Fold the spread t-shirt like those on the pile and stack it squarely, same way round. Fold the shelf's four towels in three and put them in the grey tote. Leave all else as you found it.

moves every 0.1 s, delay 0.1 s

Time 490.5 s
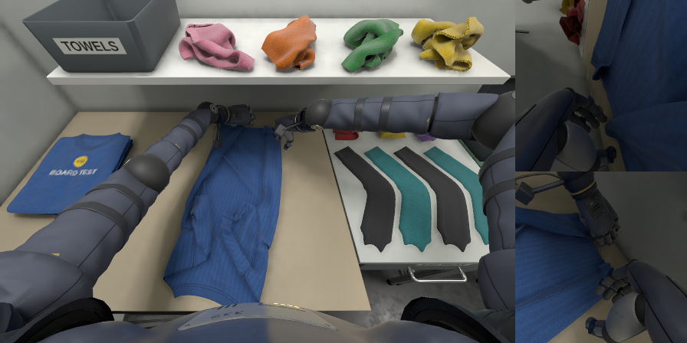C555 R524629373498600504453495588034t515522625i521571625m504572625r488572621l472574609e600552307 L487644417498573568400504492035t515478624i521428625m504428625r487429622l472427609e442591311 E500554

L500494498
L501493498
L500493498e490498500
L500493497
L500493497
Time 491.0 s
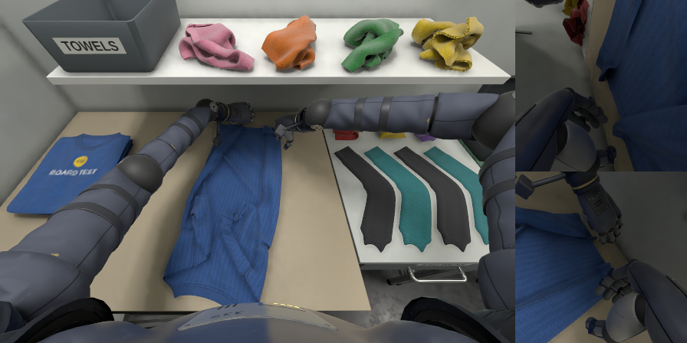C555 R524629373498600504453495588034t515522625i521571625m504572625r488572621l472574609e600552307 L487641416497573568400504492034t515478624i521429626m505428625r487428622l472426609e438591311 E500554

L500495498
L500496499
L499496498499499500500
L497495497497496499500
L495492496495493498500
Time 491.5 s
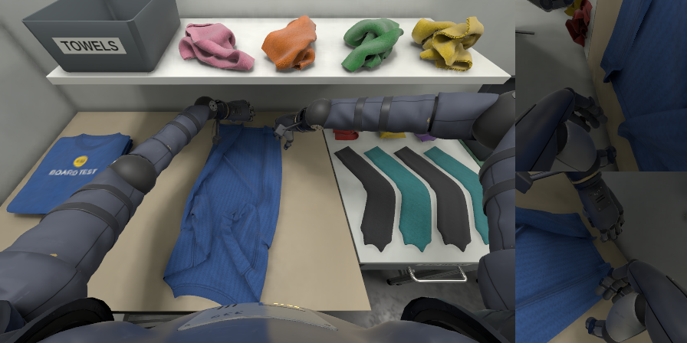C555 R524629372498600504453495588034t515522625i521571625m504572625r488572621l472574609e600552307 L487638415497573568400504492034t515478624i521429626m505428625r487428622l472426609e434591310 E500554

L493490494493491497500
L490488492491488497500
L489488490490487497500
L488488490490486496500
L487490489490486496500
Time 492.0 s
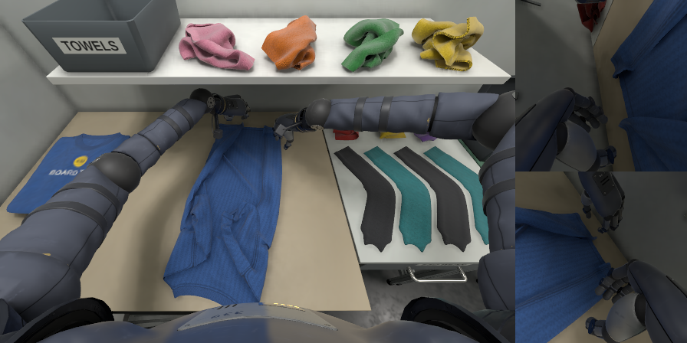C555 R524629373498600504453495588034t515522625i521571625m504572625r488572621l472574609e600552307 L482633411489582556404506473034t515478624i521429626m505428625r487428622l472426609e427588310 E500554

L486492489490486496500
L485493488490486496500
L484495488490486494500
L484496487491487493500
L482498486492487493500
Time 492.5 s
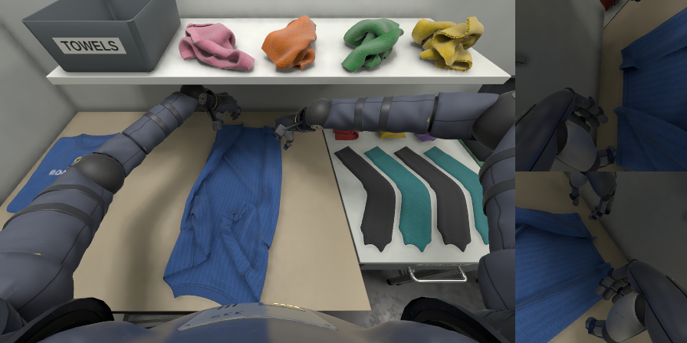C555 R524629373498600504453495588034t515522625i521571625m504572625r488572621l472574609e600552307 L473630403485593534416506446034t515478624i521429626m505428625r487428622l472426609e419587308 E500554

L481498485492487492500
L481498484492487492500e480501489
L480498484492486492500e479500488
L479499483492486492500
L478499483493487492500
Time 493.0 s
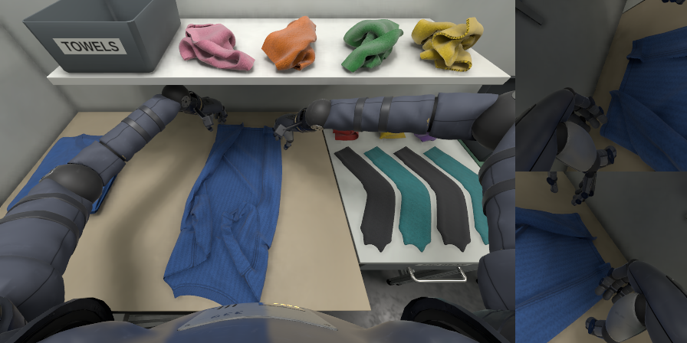C555 R524629373498600504453495588034t515522625i521571625m504572625r488572621l472574609e600553307 L464629395491598518432507427034t515478624i521429626m505428625r487428622l472426609e409589303 E500554

L479499484493488493500
L481500485494490494500
L486500489495492495500
L491500493497495497500
L496500496498498498500
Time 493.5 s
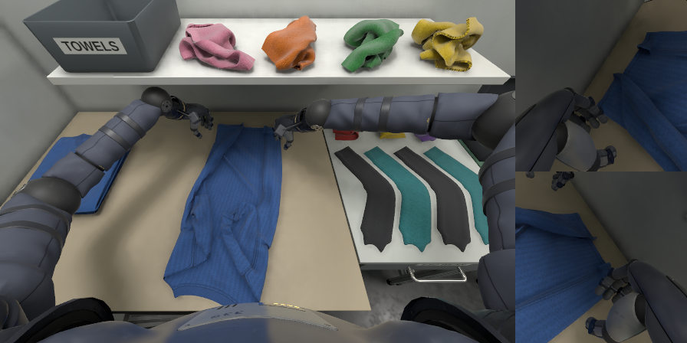C555 R524629373498600504453495588034t515522625i521571625m504572625r488572621l472574609e600553307 L454629387502600505450506414034t515478624i521429626m505428625r487428622l472426609e400590296 E500554

hold
L500500500500500500500
hold
R500500499
R498500494500499500500
R496500487500497500500
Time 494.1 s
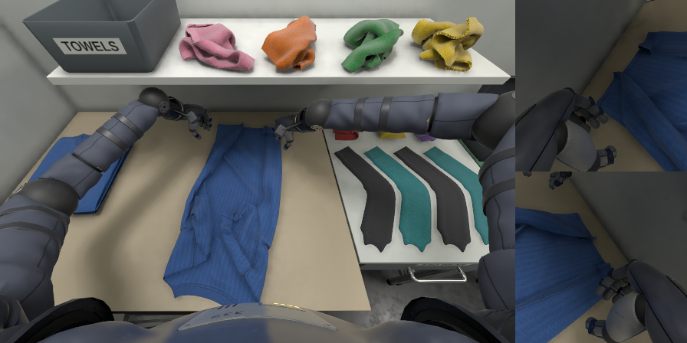C555 R524629372498600504453495588034t515522625i521571625m504572625r488572621l472574609e600553307 L453629386503600504451505413034t515478624i521429626m505428625r487428622l472426609e399590295 E500554

R493500478500494499500e503496498
R489500471499492499500
R486500464499491499500
R484501461499490499500
R482502460498490499500
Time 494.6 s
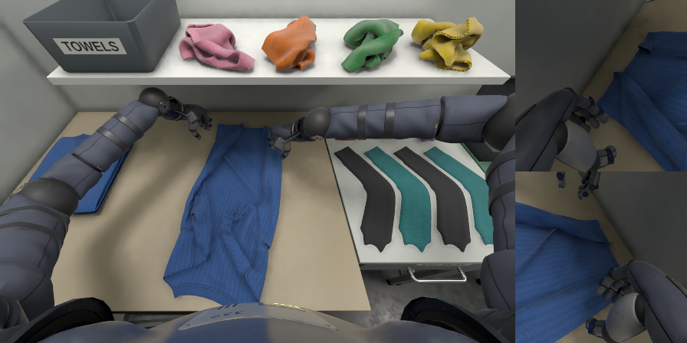C555 R519629360499600503443496582034t515522625i521571625m504572625r488572621l472574609e602552306 L453629386503600504451505413034t515478624i521429626m505428625r487428622l472426609e399590295 E500554

R481503460498490499500e499501501
R480504460499489500500e495500503
R480505461499490500500
R480505465499491499500
R482506470499492499500
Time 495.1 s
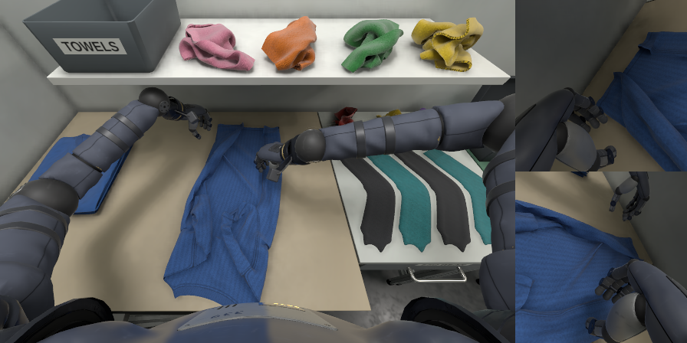C555 R509631338499600501429498570034t515522625i521571625m504572625r488572621l472574609e601553307 L453629386503600505451505413034t515478624i521429626m505428625r487428622l472426609e399590295 E500554

R486504479499494500500
R491503486499496500500
R496501493
hold
R500500500
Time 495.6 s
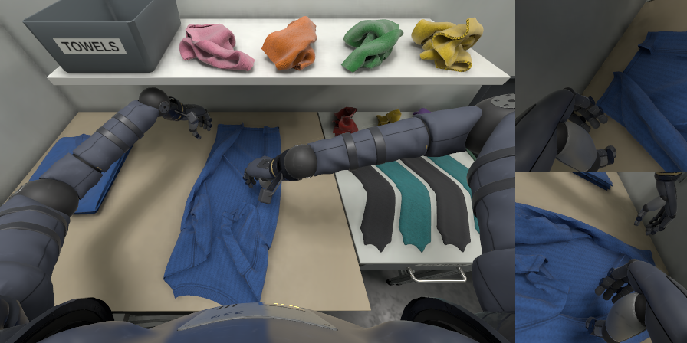C555 R502633328500600500422500563034t515522625i521571625m504572625r488572621l472574609e597556309 L453629386503600504451505413034t515478624i521429626m505428625r487428622l472426609e399590295 E500554

hold
hold
R499500499500503500500
R499500498500506500500
R498501496500510500500
R496501496500513500500
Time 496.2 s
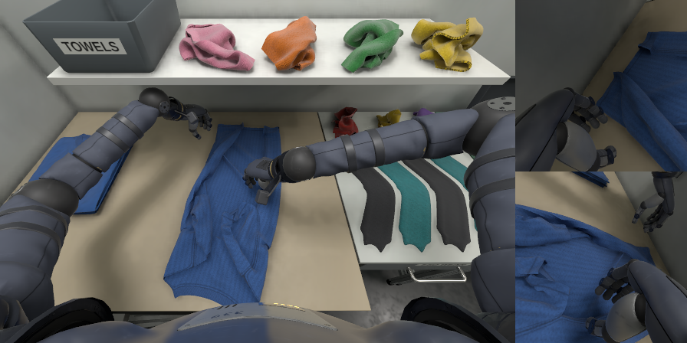C555 R502633327500600500426500568034t515522625i521571625m504572625r488572621l472574609e597557309 L453629386503600504451505413034t515478624i521429626m505428625r487428622l472426609e399590295 E500554

R495502495500516500500
R495502494500518500500e486513505
R495502494500519500500e483512506
R495501494501519500500e481513506
R495502494500519499500e479513506
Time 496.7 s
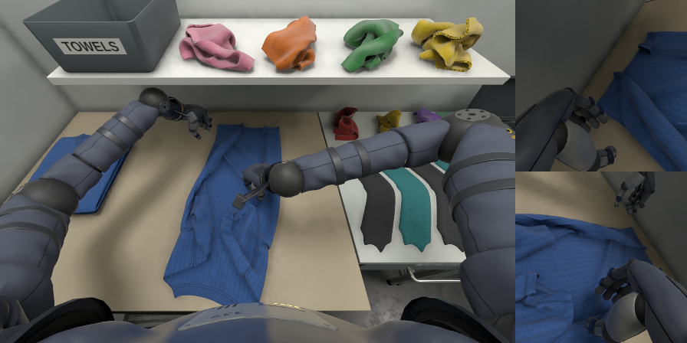C555 R499634325500600500452500588034t515522625i521571625m504572625r488572621l472574609e591564311 L453629386503600504451505413034t515478624i521429626m505428625r487428622l472426609e399590295 E500554

R495502494500519499500e478512506
R495502495500517500500e480510505
R496501495500515500500
R497501496500511500500 L500499500
R498501498500507500500
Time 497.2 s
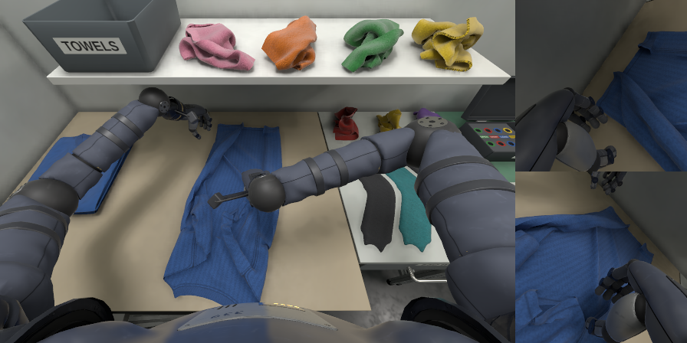C555 R497635322500600500481500598034t515522625i521571625m504572625r488572621l472574609e581570314 L453629386503600504451505413034t515478624i521429626m505428625r487428622l472426609e399590295 E500554

R499500499500504499500
hold
R500500500
hold
hold
R498503500
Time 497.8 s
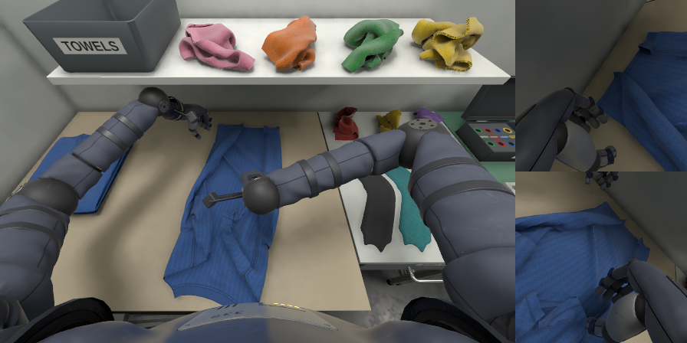C555 R497635321501600500486500599034t515522625i521571625m504572625r488572621l472574609e578572314 L453629386503600505451505413034t515478624i521429626m505428625r487428622l472426609e399590295 E500554

R495506499
R492512498
R491516498
R494519498
R497519499
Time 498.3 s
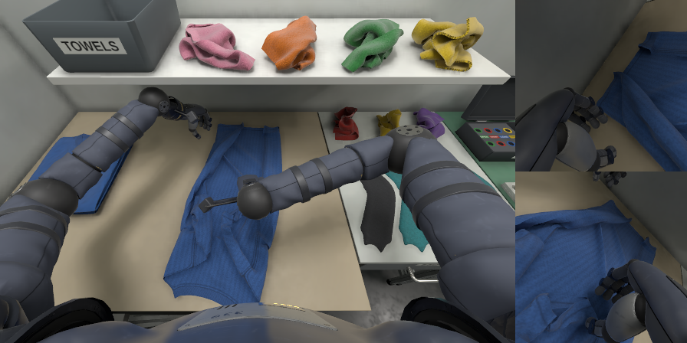C555 R493641321501600500486500599034t515522625i521571625m504572625r488572621l472574609e574575314 L453629386503600504451505413034t515478624i521429626m505428625r487428622l472426609e399590295 E500554

R499515500
R500510500e499503499
hold
hold
R500500499
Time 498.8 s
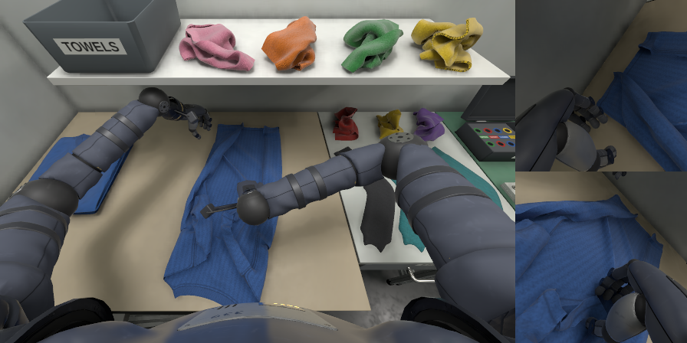C555 R493647321501600500486500599034t515522625i521571625m504572625r488572621l472574609e573579313 L453629386503600505451505413034t515478624i521429626m505428625r487428622l472426609e399590295 E500554

hold
Rt500506500i500497501m500495500r500496500l500496500
R500500500t500507500l500495500
Ri500495500m500495500r500496500
Rt500506500i500493500m500494500r500496500l500495500
Rt500505500i500493500m500495500r500496500l500495500
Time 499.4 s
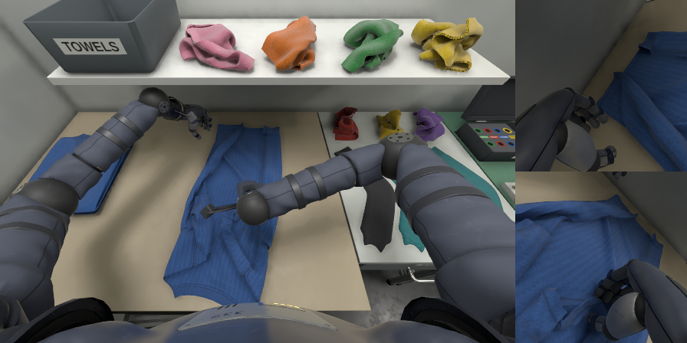C555 R493647321501600500486500599025t515528625i521568626m504567625r488568621l472570609e573579313 L453629386503600504451505413034t515478624i521429626m505428625r487428622l472426609e399590295 E500554

Rt500505500i500494500m500494500r500496500l500494500
Rt500505500i500493500m500494500r500496500l500494500
Rt500505500i500493500m500494500r500496500l500494500
Rt500505500i500493500m500494500r500496500l501494500
Rt500506499i500493499m500494499r500496500l501494500
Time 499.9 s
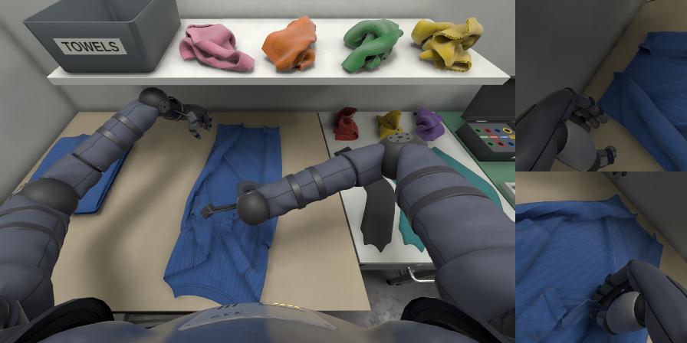C555 R493647321501600500486500599006t515536625i521557626m504558626r488562621l472560609e573579313 L453629386503600505451505413034t515478624i521429626m505428625r487428622l472426609e399590295 E500554

Rt500506500i500493499m500494500r500496500l500494500
Rt500506500i500493499m500494500r500496500l500494500
Rt500507499m500495500r500495500l500494500
Rt500508499m500495500r500495500l500495500
Rt501517494i499490496m500496498r500491500
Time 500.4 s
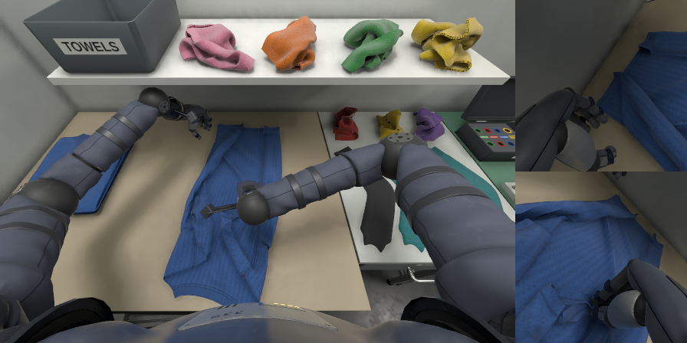C555 R493647321501600500486500599000t515538626i522552626m504550626r488555621l472551610e573579313 L453629386503600505451505413034t515478624i521429626m505428625r487428622l472426609e399590295 E500554

Rt503530487i498483493m501493496
Rt505541478i497477489m501490493
Rt505541479
hold
Rm503491495
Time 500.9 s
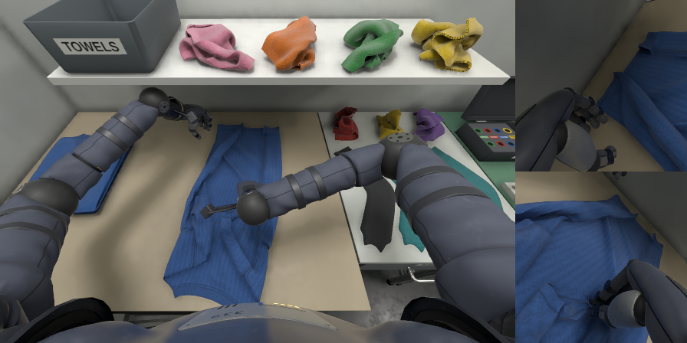C555 R493647321501600500486500599000t514540625i521551626m502548625r488547621l472549610e573579313 L453629386503600505451505413034t515478624i521429626m505428625r487428622l472426609e399590295 E500554

hold
hold
R499497501
R498494501
R497492501
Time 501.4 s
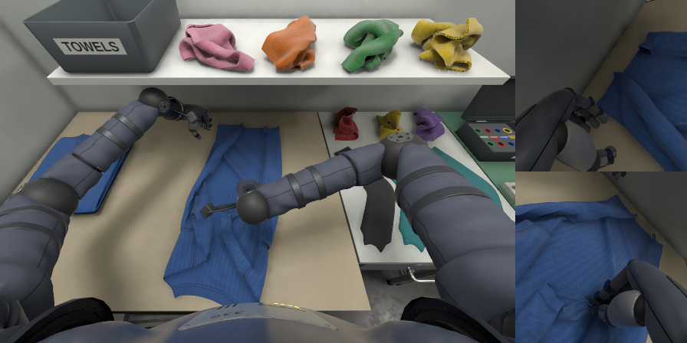C555 R493646321501600500486500599000t515541625i522551626m504549625r488547621l472549610e573579313 L453629386503600504451505413034t515478624i521429626m505428625r487428622l472426609e399590295 E500554

R497492501
hold
hold
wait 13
R498499500
R496499499
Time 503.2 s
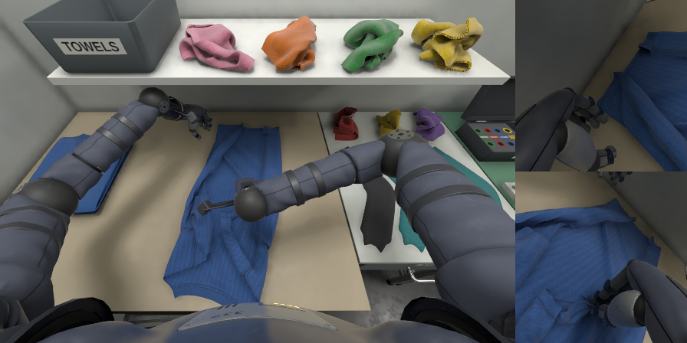C555 R492644321501600500486500599000t515541625i522551626m504549625r488547621l472549610e572578314 L453629386503600504451505413034t515478624i521429626m505428625r487428622l472426609e399590295 E500554

R492499498
R490499498
R488499498
R487499497e486500502
R486501496e485500502
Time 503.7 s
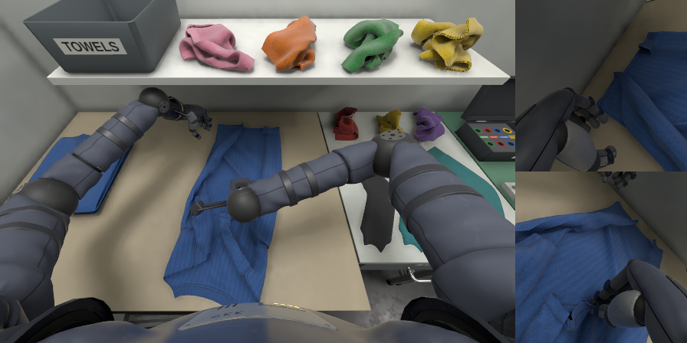C555 R487643321501600500486500599000t515541625i522551626m504549625r488547621l472549610e568579314 L453629386503600505451505413034t515478624i521429626m505428625r487428622l472426609e399590295 E500554

R486502497
R488503497
R490504497
R493504498
R495503498
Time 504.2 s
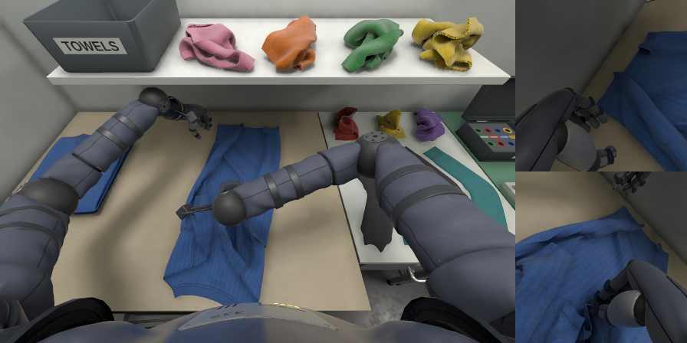C555 R481644319501600500486500599000t515541625i522551626m504549625r488547621l472549610e561580314 L453629386503600505451505413034t515478624i521429626m505428625r487428622l472426609e399590295 E500554

hold
hold
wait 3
R500499500t504536482i497479490m500491495r500501500l500501500
Rt502519491i499495498m500501498r499509501l499505500
R500498500t500494498i500512501m500514500r500515501l498517501
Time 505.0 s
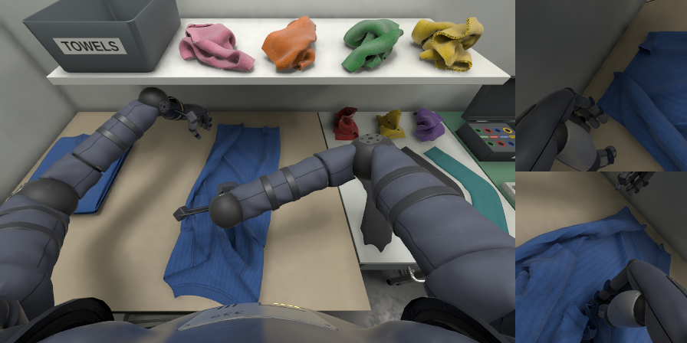C555 R479645319501600500486500599000t515541625i522551626m504549625r488547621l472549610e559581314 L453629386503600504451505413034t515478624i521429626m505428625r487428622l472426609e399590295 E500554

R500497500t500480499i499519499m500519501r500518501l500523500
R500496500t500477500i499519498m501517500r501513500l501518500
R500497500t500483501i499513499m501513500r500508499
R500497500t500494500i500504500m501506500r500507499l501504499
R500497499t500500501
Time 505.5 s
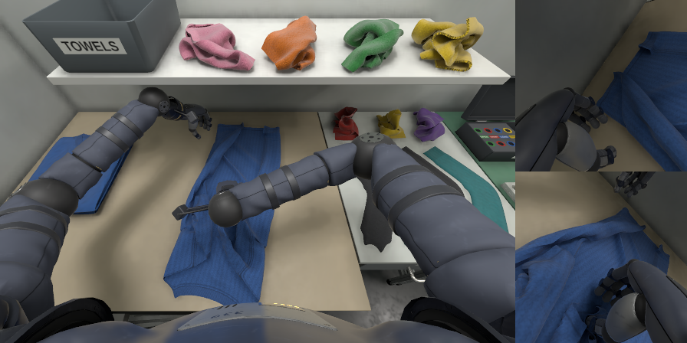C555 R479644319501600500486500599033t515522624i521572625m504569625r488567622l472572610e559580314 L453629386503600504451505413034t515478624i521429626m505428625r487428622l472426609e399590295 E500554

Rt500501500
R500498500
R500495500500498501500
R501491499500495501500
R501486498500492500500
